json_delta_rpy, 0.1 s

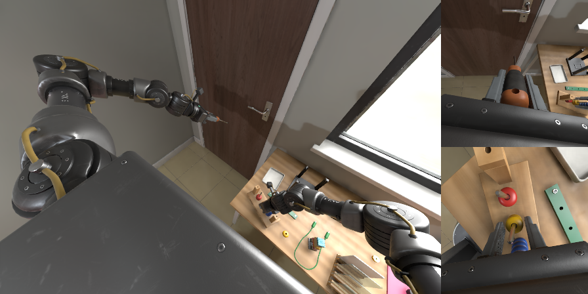R 453 -3 51, 13 23 -96, 87 -49 1, 36. L 553 415 383, 70 -25 -67, -34 -94 0, 32. Base. Camera 112 45 870, 50 36 -79, 59 -81 0

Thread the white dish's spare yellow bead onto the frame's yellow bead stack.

{"right": {"grip": 0.39}, "left": {"grip": 0.00}}
